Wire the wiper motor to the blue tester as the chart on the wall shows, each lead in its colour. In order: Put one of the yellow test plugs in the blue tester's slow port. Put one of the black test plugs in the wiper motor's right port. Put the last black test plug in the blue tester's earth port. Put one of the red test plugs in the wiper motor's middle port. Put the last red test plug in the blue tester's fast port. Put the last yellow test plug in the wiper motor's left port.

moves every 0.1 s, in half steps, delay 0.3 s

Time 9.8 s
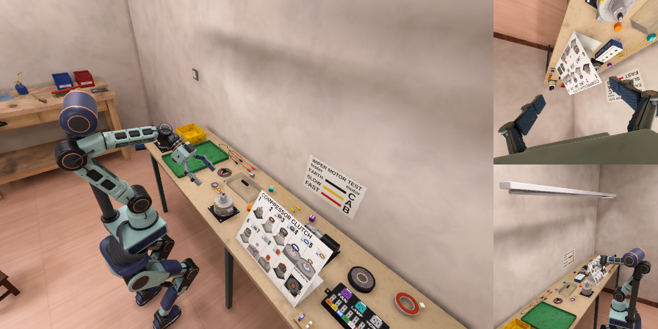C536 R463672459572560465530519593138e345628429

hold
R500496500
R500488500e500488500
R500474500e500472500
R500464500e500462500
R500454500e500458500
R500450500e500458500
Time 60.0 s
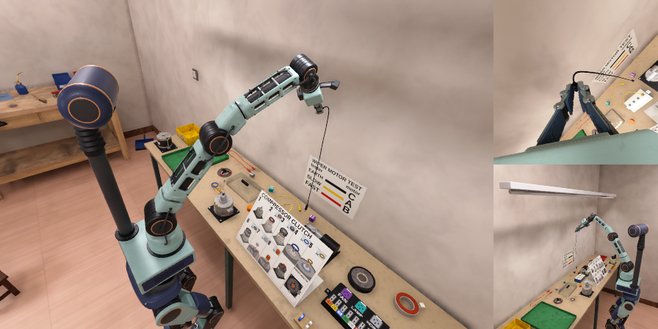C536 R579592481548568555513557419012e479596416

B502487500
B502484500
B503481500
B503478500
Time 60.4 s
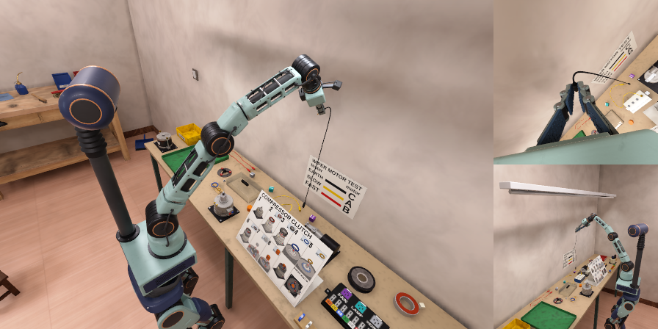C536 R581593479548568555513557419012e481595414

B504476499
B504473499
B505471500
B505468500
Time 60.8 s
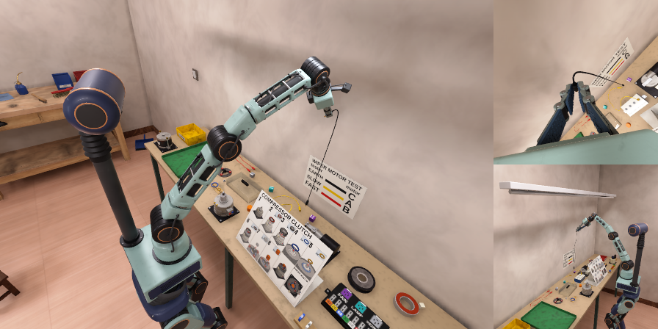C536 R588593473548568555513557419012e487595409

B505466499
B505465499
B505463500
B506462500
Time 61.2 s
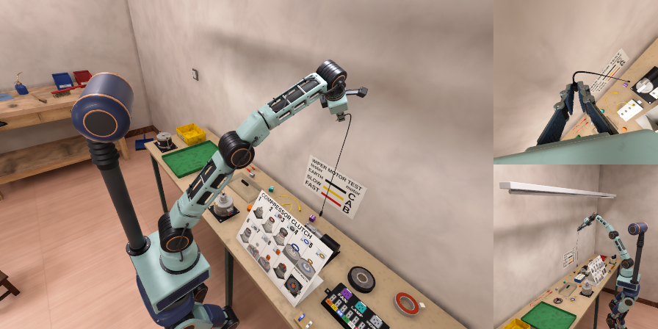C536 R598593464548568555512557419012e497595400

B506463499
B506461499
B506461499
B506461500
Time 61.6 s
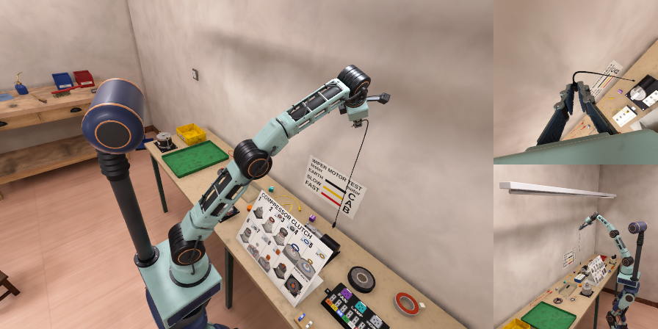C536 R610592452548568555512557419012e509596389

B505463500
B505463499
B505464499
B505466500
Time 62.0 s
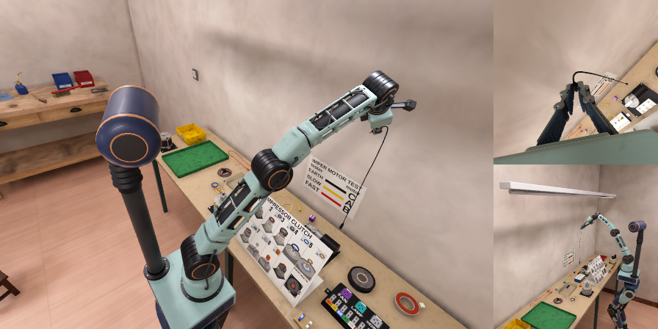C536 R623593440548568555512557419012e521596377

B505468500
B505470499
B505472499
B504475500
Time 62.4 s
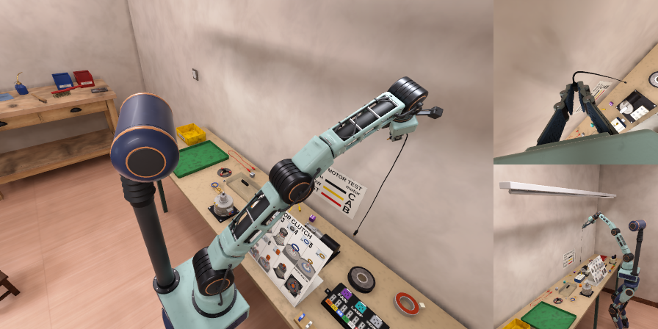C536 R633593430548568555512557419012e533596366

B503477500
B503480500
B502483499
B502487499
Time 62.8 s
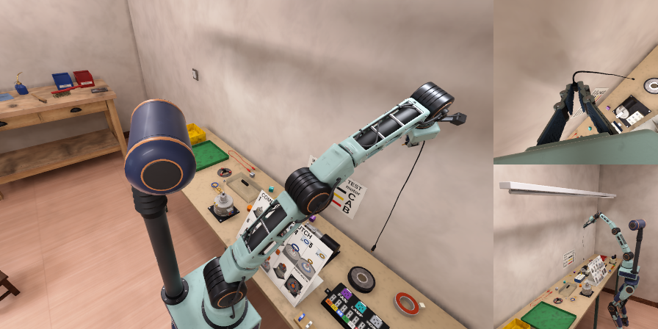C536 R643593421548568555512557419012e542596357

B502490500
B501494500
B500497500
hold
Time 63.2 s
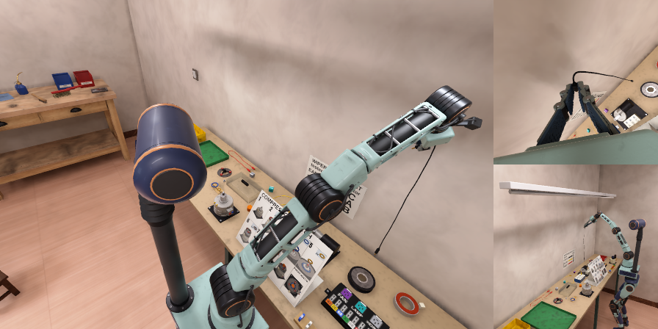C536 R649593415548568555512557419012e548596352

hold
hold
hold
hold
